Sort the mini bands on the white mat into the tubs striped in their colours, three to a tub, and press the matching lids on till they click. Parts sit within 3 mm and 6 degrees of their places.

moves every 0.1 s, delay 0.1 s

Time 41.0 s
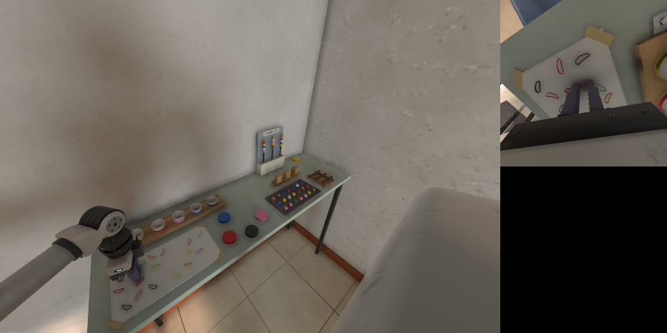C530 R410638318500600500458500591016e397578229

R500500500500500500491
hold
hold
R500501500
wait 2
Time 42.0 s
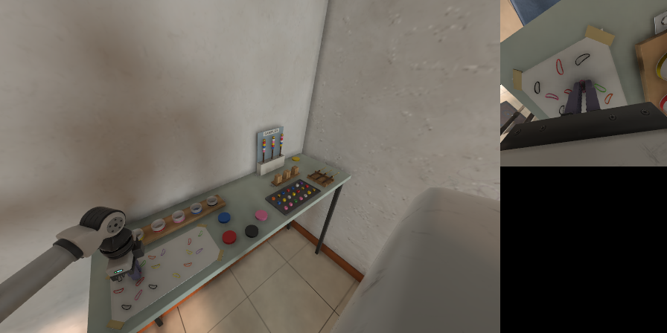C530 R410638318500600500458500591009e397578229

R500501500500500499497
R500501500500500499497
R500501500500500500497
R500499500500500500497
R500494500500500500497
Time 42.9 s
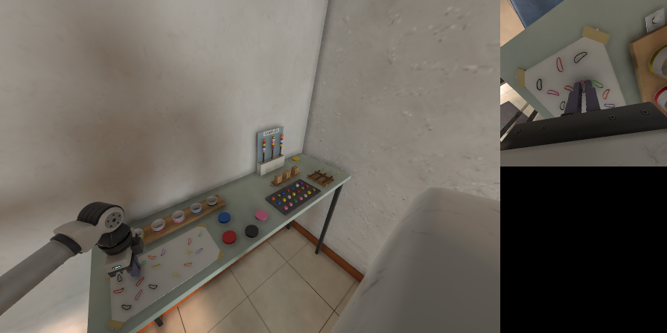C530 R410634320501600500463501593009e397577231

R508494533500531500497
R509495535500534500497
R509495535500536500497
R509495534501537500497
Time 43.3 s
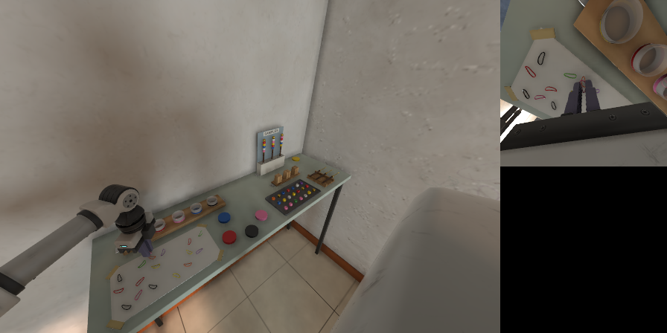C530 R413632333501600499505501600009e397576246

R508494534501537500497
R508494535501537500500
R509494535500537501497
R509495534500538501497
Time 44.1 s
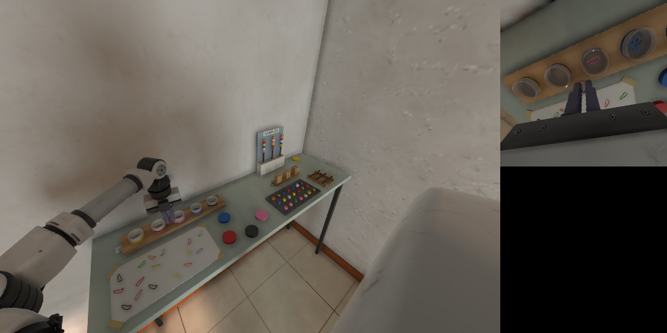C530 R421627363500600499590500543009e403575275

R505502519500516500497
R502506510500509500497
R501509503500503500497
R500514500
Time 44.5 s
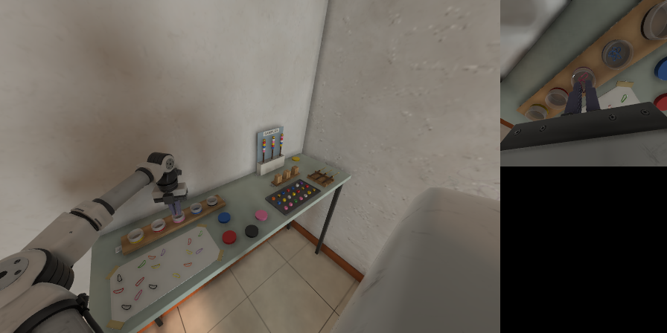C530 R422628371501600499598500520009e407576283

R500518500
R500515500
R500509500500500500497
R500503500501500500497
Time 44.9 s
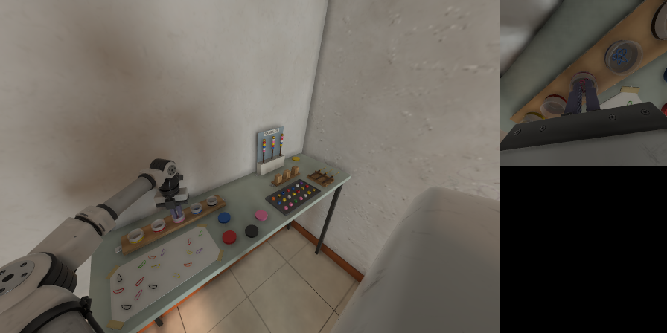C530 R423634371501600499598500519009e407579283

R500501500500500500497
hold
R500500500500500500497
R500500500500500500504
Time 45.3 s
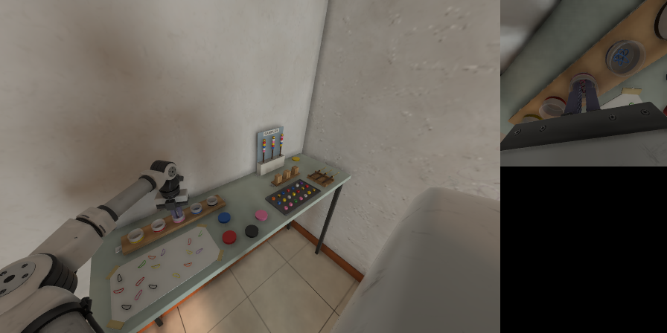C530 R423635371501600499598500519009e406579283

hold
hold
hold
hold
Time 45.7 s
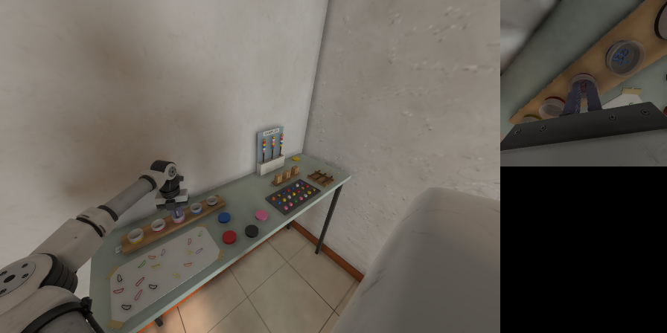C530 R423635371501600499598500519013e406579283

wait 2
R500496500
R500491500
R500482500
R501477498500499500500
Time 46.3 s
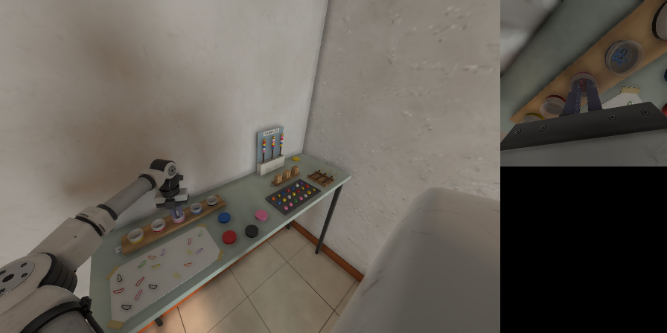C530 R423633371501600499598500519013e406578283

R508482486500491500500e495495489
R516492474500482500506
R520501465500474500500
R522506462500469500500
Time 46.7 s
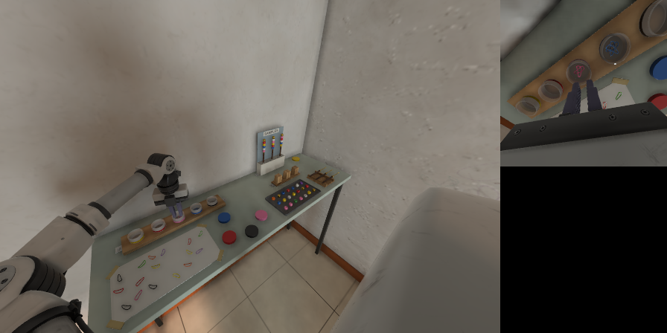C530 R426627366500600499595500532013e405576279

R523509460500465500500
R523511461500463500500
R523512462499466500500
R522512464499471499500
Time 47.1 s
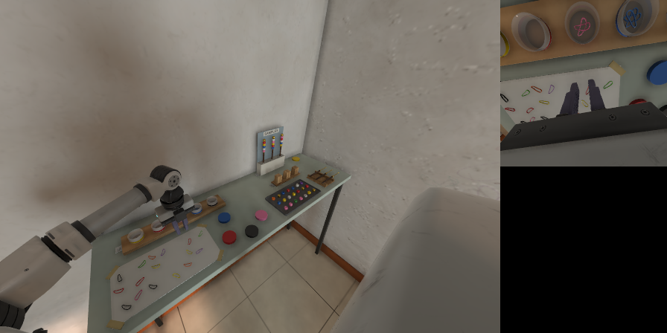C530 R436630349500600500569500573019e400576267

R517511471500477499500
R512509478500483499500
R507507488499491500500
R503506496499497500500
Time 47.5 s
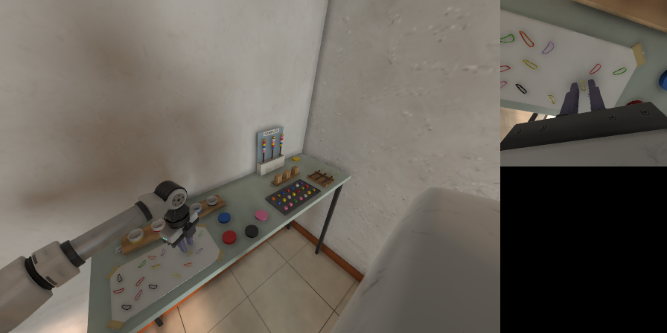C530 R443634337500600500539500592019e398577259

hold
hold
hold
R500505500
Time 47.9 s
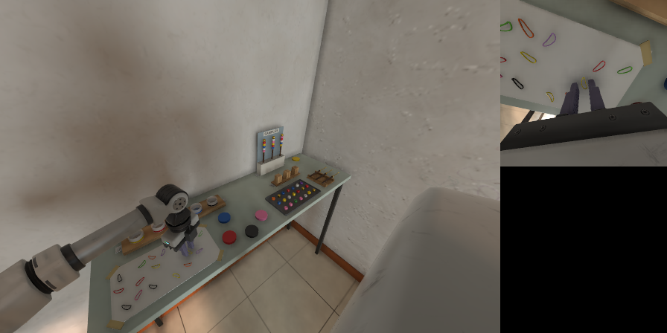C530 R444635336500600499537500593019e398577259

R500509500
R500507500
R500503501
hold
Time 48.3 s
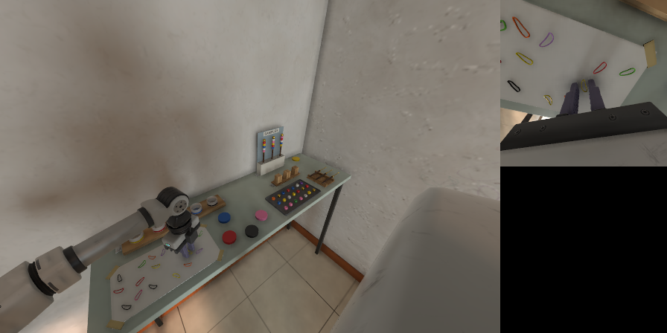C530 R444638336500600499537500593019e398578259

hold
R500500500500500500488
hold
hold
R500501500
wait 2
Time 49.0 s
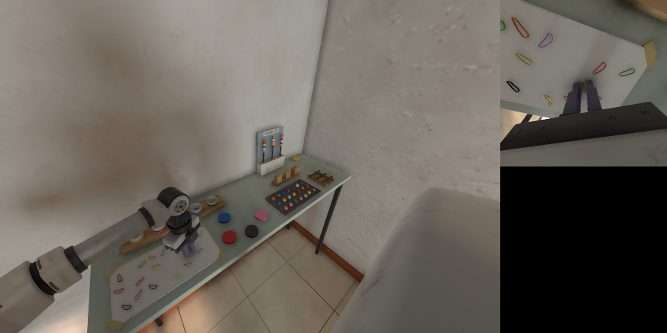C530 R444638336500600500537500593009e398579259

hold
R500501499500500500497
R500501499500500500497
R500501499500500500497
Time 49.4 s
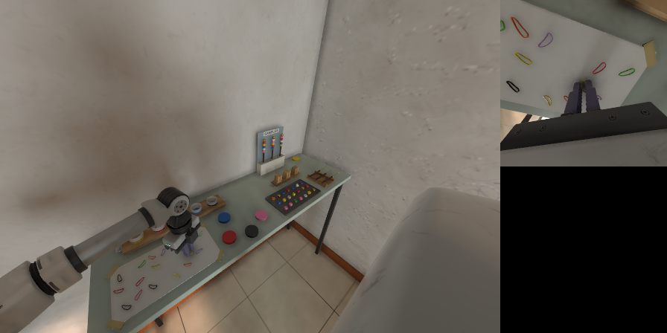C530 R444638336500600500537500593009e398579259

R500501500500500500497
R500499500500500500497
R500494500500500500497
R497488500500499500497
R484486503500493500497
R470488507500485500497
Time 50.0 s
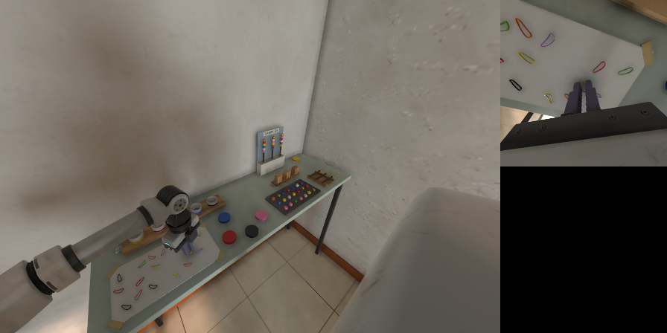C530 R443636336500600500536500593009e398577259

R460491510500477500497
R456492511500473500497
R454492511500470500497
R454492511500468500497e500499499
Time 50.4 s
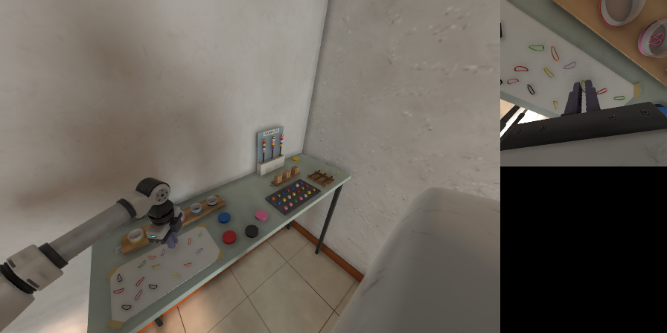C530 R428631340500600500507500600009e398575255

R454493511500467500497
R454494512500468500500
R455494511500472501497
R458495510500476501497
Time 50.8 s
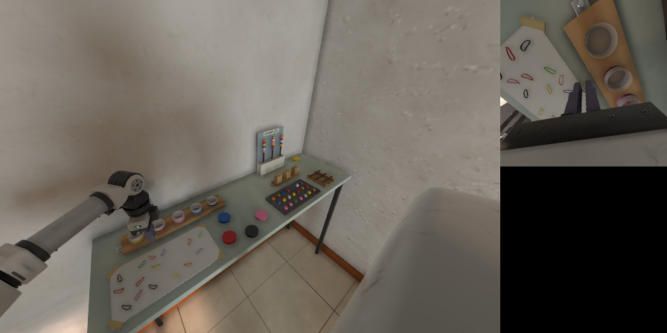C530 R409628344501600499461501592009e398574256

R466497508500481501500
R475500506500486501500
R486505504501493501500
R495510502
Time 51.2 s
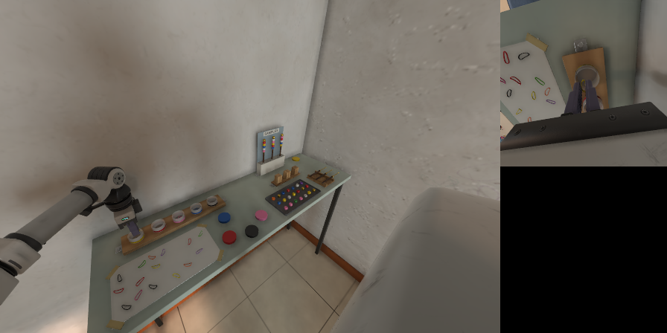C530 R394627347500600499436501577009e398573258

R500516500500500500500
R501520500
R501518500
R500511500
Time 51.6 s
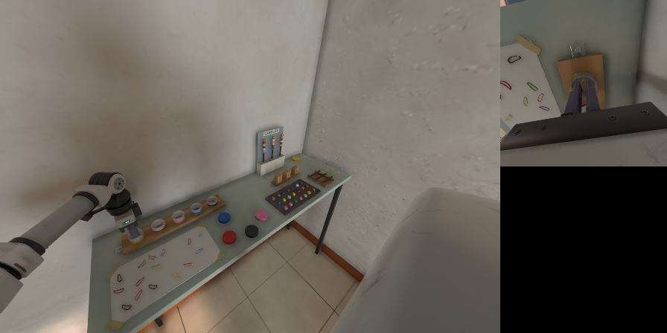C530 R392633348500600499434501575009e398576259

R500504500
hold
hold
hold
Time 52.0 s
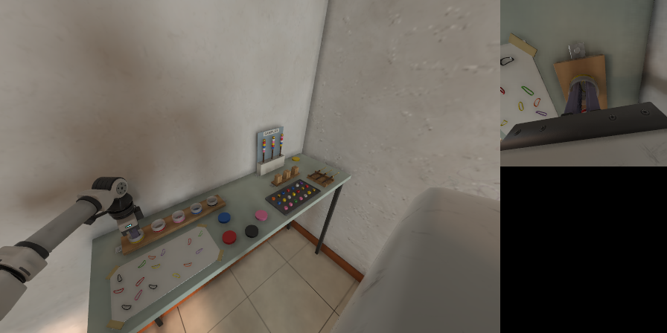C530 R393636348500600499434501575009e398577259

R500500500500500500510
R500500500500500500504
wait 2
R500500500500500500494
hold
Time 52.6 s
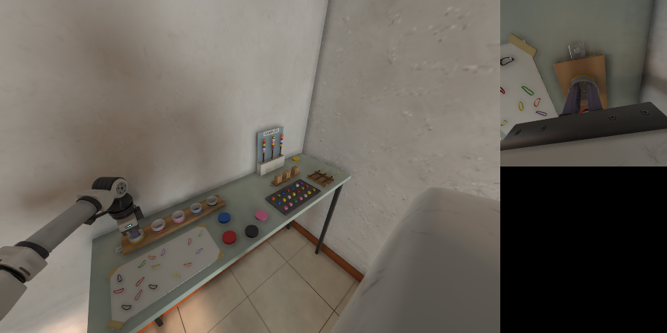C530 R393636348500600499434501575010e398577259

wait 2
R500496500
R500490500
R500480500500500500503
R502474498500501500500
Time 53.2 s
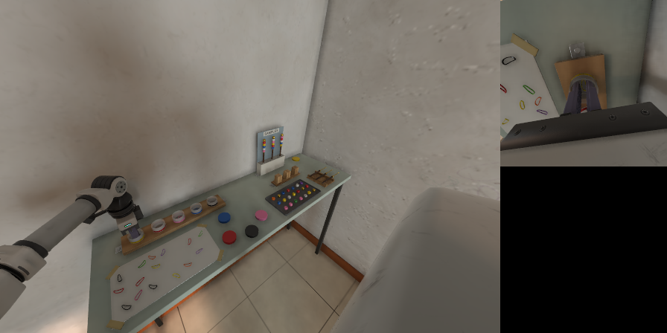C530 R393635348500600499434501575010e398576259

R514480488500505500500
R528491476500510500508
R537502468500513500500
R540509465500514500500
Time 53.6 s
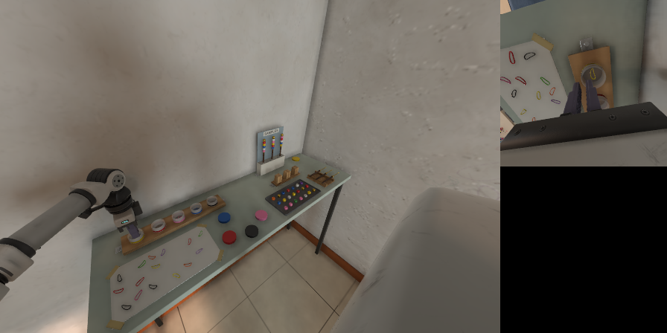C530 R398627343500600500440500580010e398572253

R540514465500514499500
R538515467500513499500
R531514474499512499500
R522513481499510500500e499510487
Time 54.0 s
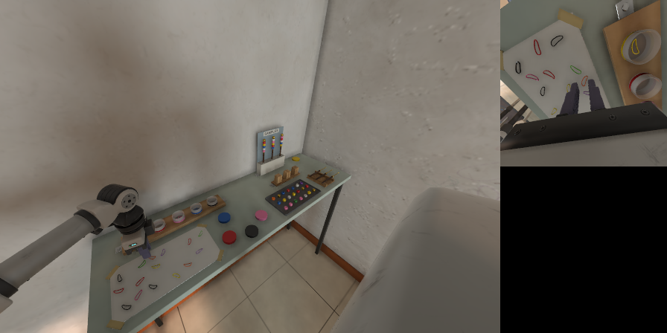C530 R415631329500600500457500590018e397574241

R512510490500506500500
R504507496
hold
hold
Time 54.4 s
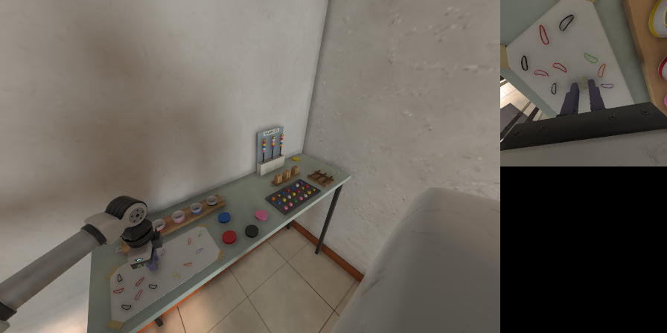C530 R421635324500600500466500594018e396577237

hold
R500505501
R500509500499501499500
R500507500
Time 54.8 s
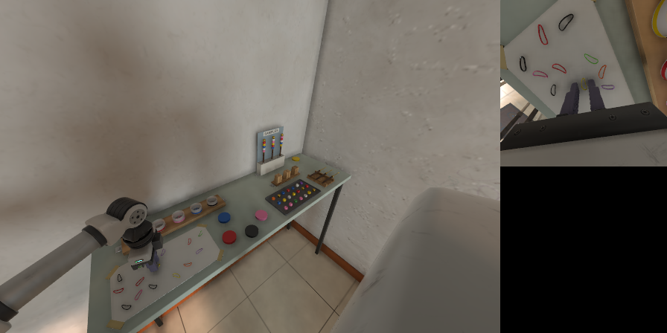C530 R421637324500600500466500594018e396577237

R500503500500500500500
R500501500
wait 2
R500500500500500500488
hold
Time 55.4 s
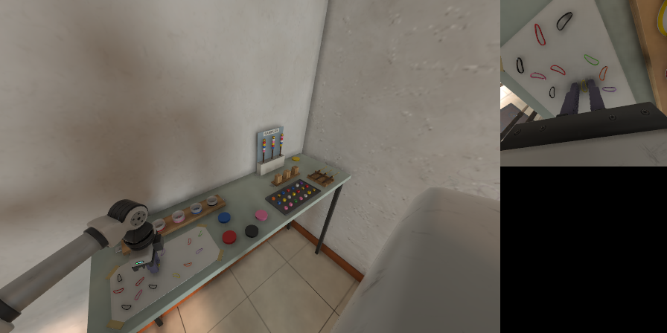C530 R421638324500600500466500594018e396578238

R500501500
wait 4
R500500500500500500497
R500500500500500500497
R500500500500500500497
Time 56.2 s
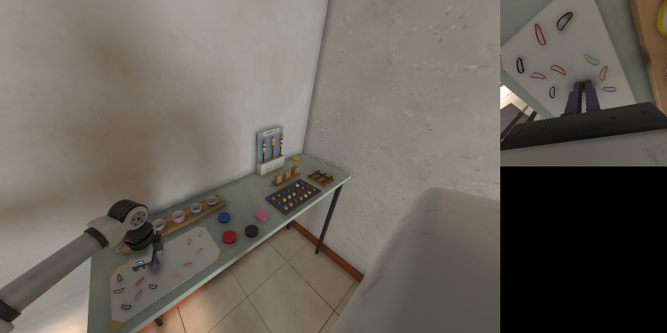C530 R421638324500600500466501594009e396578238

R500500500500500500497
R500500500500500500497
R500500500500500500497
R500497500500500500497
R500490500500500500497
R496487504500496500497
R489488509500488500500
R483490514500480500500
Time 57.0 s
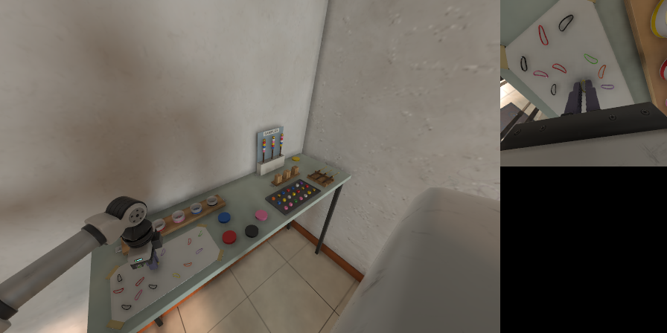C530 R420635324500600500464500593009e396577238

R480491517500473500497
R480493518500469500497
R479494518500467500497
R479493519500466501500
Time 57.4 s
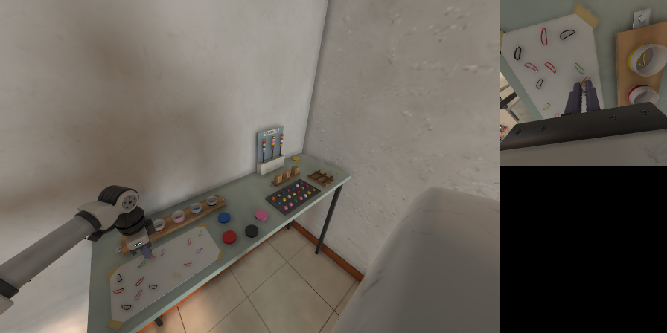C530 R413631331501600499433501574009e397574243

R478492519501466501500
R479493518501466500500
R479494518500465500500
R479495518500468500500
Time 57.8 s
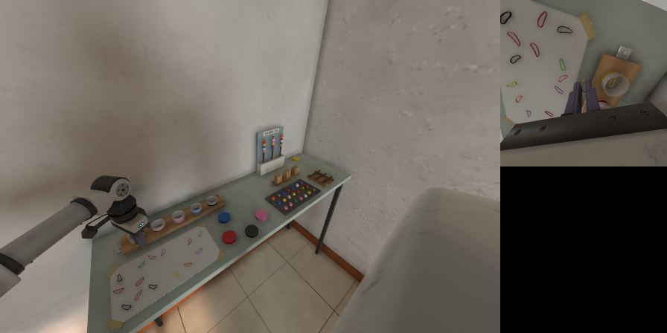C530 R403628339501600500406501533009e397571249

R480496518500472501500
R482499515500477501500
R486501512500482501500
R491504508501488500500
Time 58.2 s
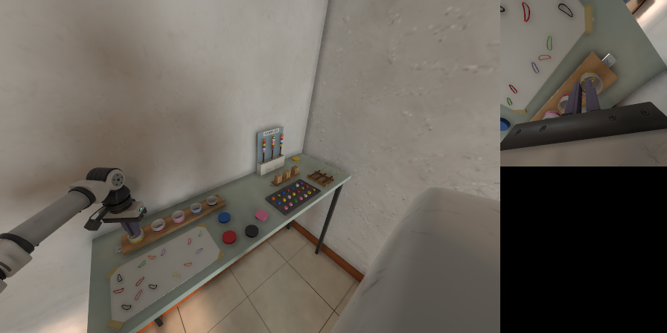C530 R395627346500600499400500491009e399569257

R496507503
R499512500
R500517500
R500517500
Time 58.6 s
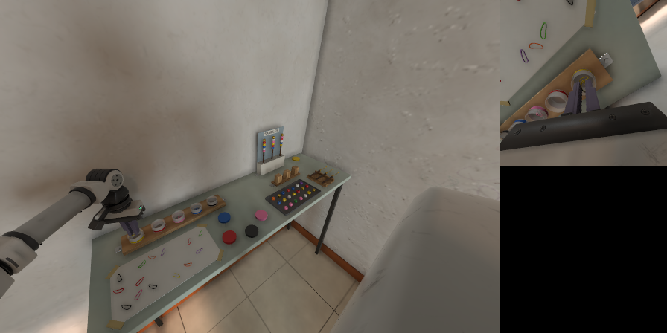C530 R392630348500600500402500480009e399571258

R500512500
R500506500
hold
hold
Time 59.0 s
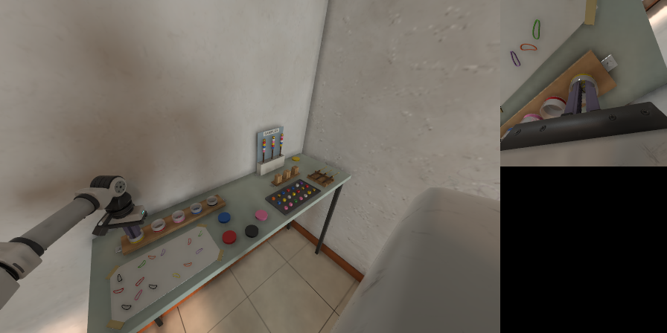C530 R392635348500600500402500481009e398573258

hold
R500500500500500500510
R500500500500500500504
hold
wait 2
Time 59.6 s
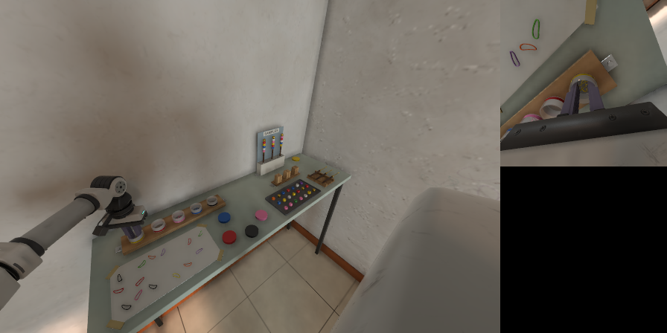C530 R393635348500600500402500481017e398573258

hold
hold
R500496500
R500491500
R500483500
